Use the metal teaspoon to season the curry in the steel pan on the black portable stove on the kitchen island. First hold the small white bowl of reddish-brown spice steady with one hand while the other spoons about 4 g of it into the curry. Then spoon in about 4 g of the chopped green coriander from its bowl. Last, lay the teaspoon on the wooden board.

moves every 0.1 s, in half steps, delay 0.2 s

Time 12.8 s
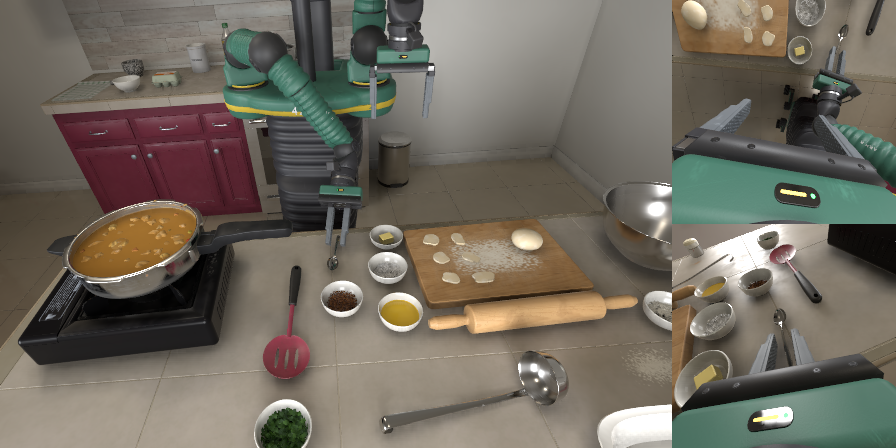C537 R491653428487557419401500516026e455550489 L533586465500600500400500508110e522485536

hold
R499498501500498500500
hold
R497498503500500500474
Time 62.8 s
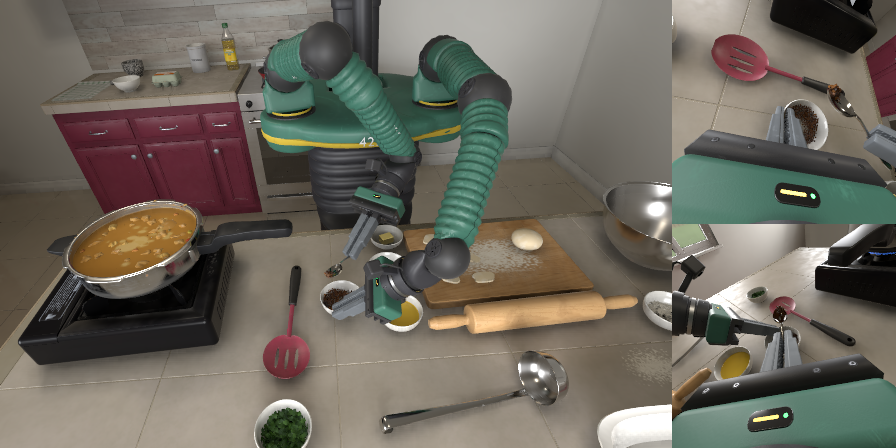C537 R500630394449547428419501558006e493538425 L493651372431570518505479598005e565561421

R472398499500518500500e462430526
R463412501500520500500e460440525
R452432503499520501500
R432454505499518501500
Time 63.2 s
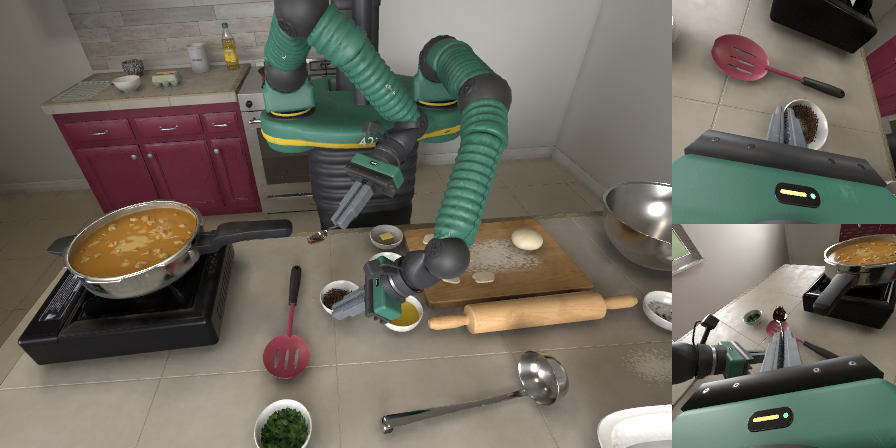C537 R494609394440547436427501569006e484521429 L493651372431570518505479598005e565561421

R418472507499518501500
R406488509500518500500e449480509
R400496512500520500500e446486506
R397500512500520500500e449486509
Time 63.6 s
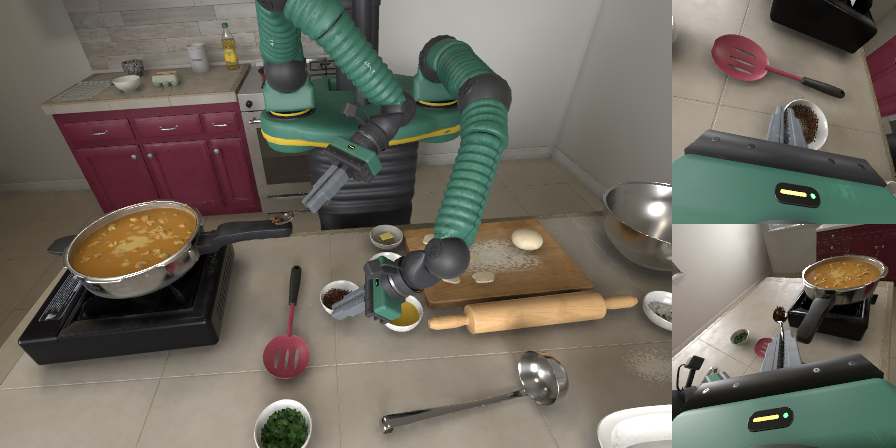C537 R479601395431546444437501578006e475511434 L493651372431570518505479598005e565561421

R399498510501518501500e453484513
R399498510500518500500e452484516
R400498512500518500500e451486517
R399498510500518500500e454488517
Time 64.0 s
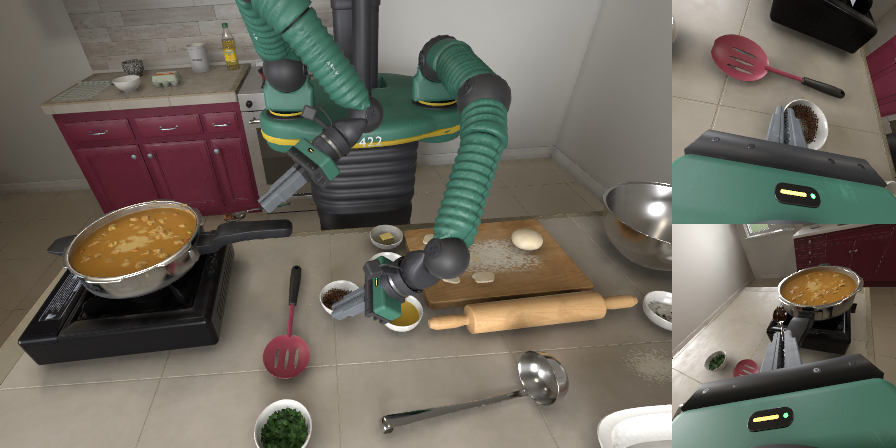C537 R457601396424547455449500586006e463507437 L493651372431570518505479598005e565561421

R399498510500518500500e455490519
R399498510500518500500e455492519
R400498509500518500500e458494519
R403496509503518500500e462496518
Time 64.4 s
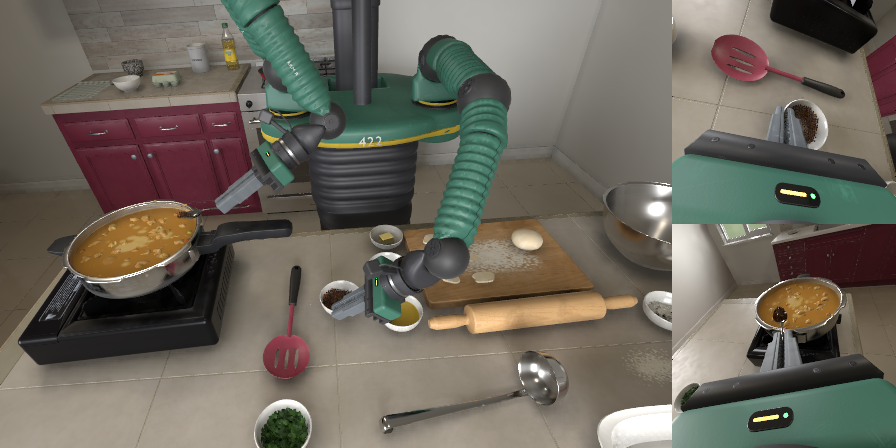C537 R435601398419547466461500592006e453504441 L493651372431570518505479598005e565561421

R410496511508516500500e465496518
R427494509521512500500e471498516
R449494506538508498500e477502507
R471492504555504496500e485508495
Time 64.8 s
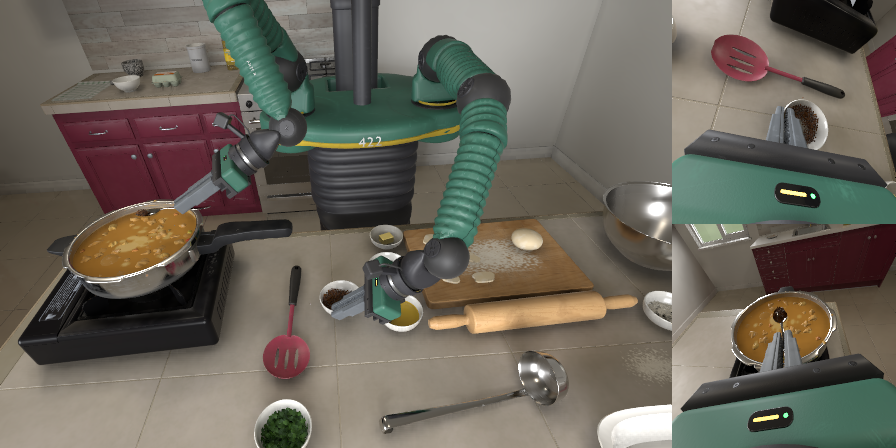C537 R414601400415549479473495596006e444502446 L492651372431570518505479598005e565561421

R489490502567500496500e488520481
R499488501574496495500e490532468
R501488501577494495500e492542459
R500488500577490495500e495546453
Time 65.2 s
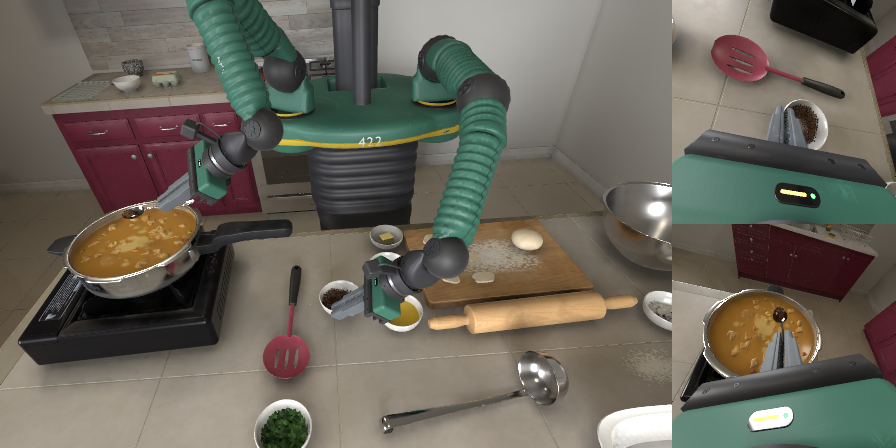C537 R408600400416555500475462589006e441504446 L492651372431570518505479598005e565561421

R500488500577486495500e499548455
R499486501575482494500e504546459
R500486503574478492500e516538464
R500486500567480494500e537524469
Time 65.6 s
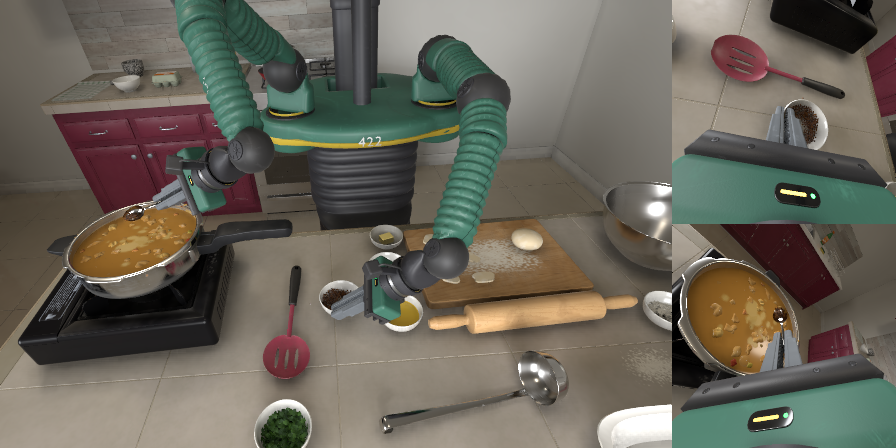C537 R408598400418549528466418545006e439513437 L492651372431570518505479598005e565561421

R500488497555482496500e542518472
R501490499540486496500e534512480
R501494501524492497500e525508489
R501496501511496498500
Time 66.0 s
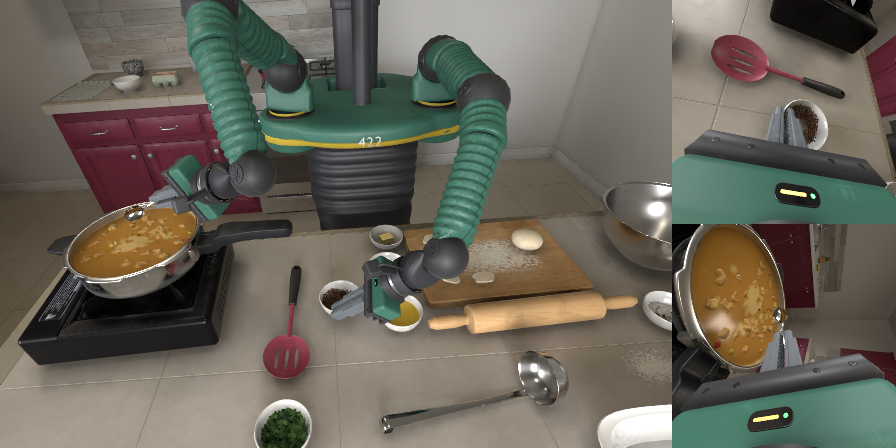C537 R407596399415537537459409499006e445519431 L492651372431570518505479598005e565561421

R501494501503498500500
hold
hold
hold
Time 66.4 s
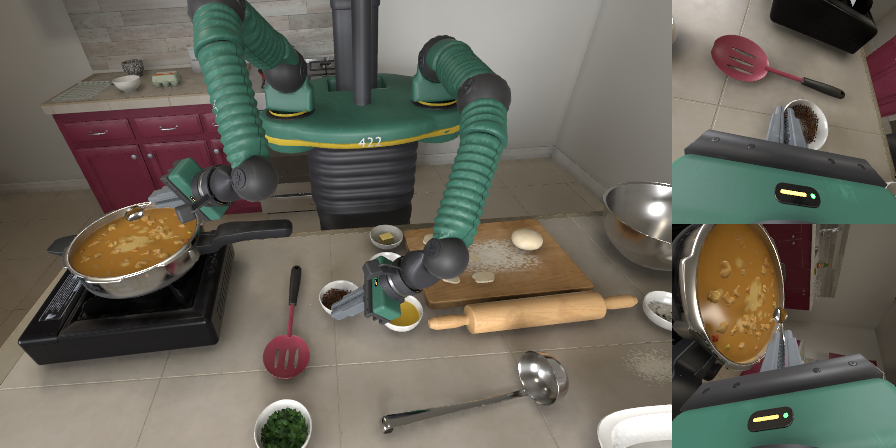C537 R407596399414535538458410490006e448519429 L492651372431570518505479598005e565561421

hold
R503496503
R506496503
hold
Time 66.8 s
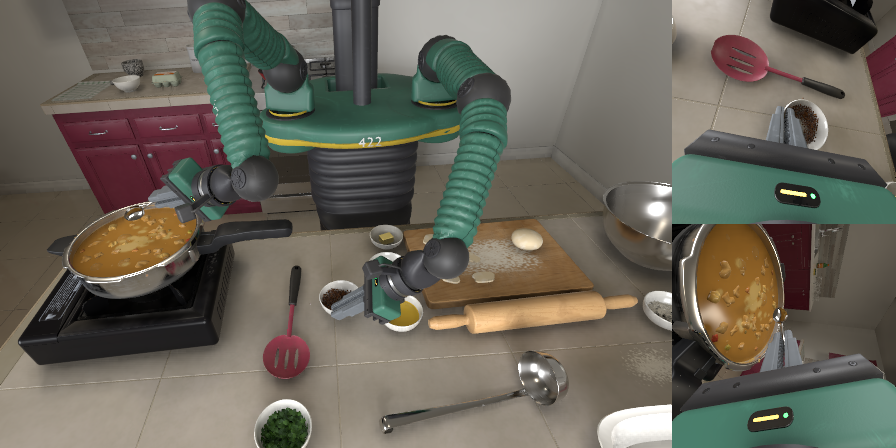C537 R407596399414535538458410491006e448519429 L492651372431570518505479598005e565561421

hold
hold
hold
hold
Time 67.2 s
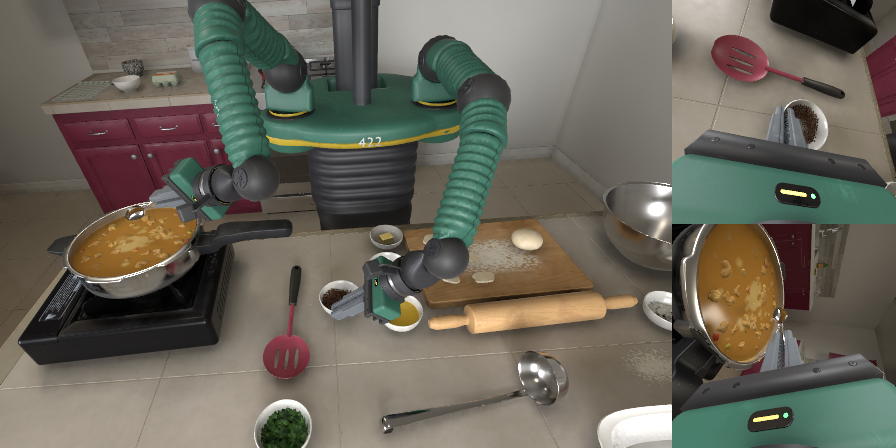C537 R407596399414535538459410491006e449519429 L492651372431570518505479598005e565561421

hold
hold
hold
hold
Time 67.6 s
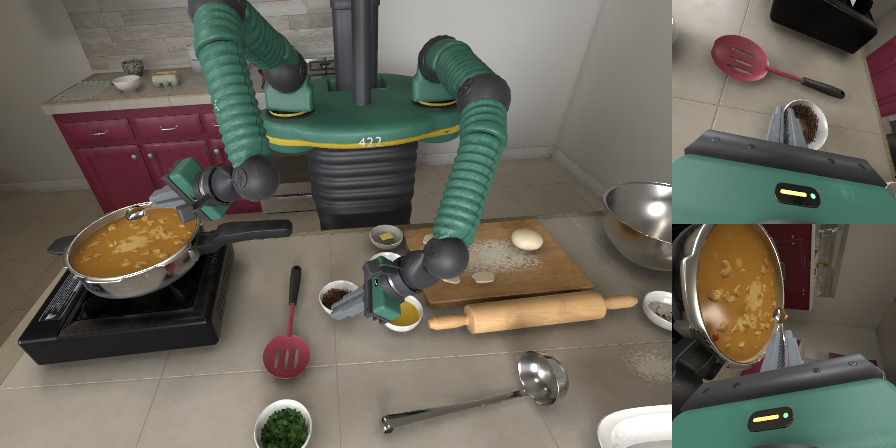C537 R407596399414535538458410491006e449519429 L492651372431570518505479598005e565561421

hold
R523494501493500495500
R550492501486500491500
R583488503475500485500
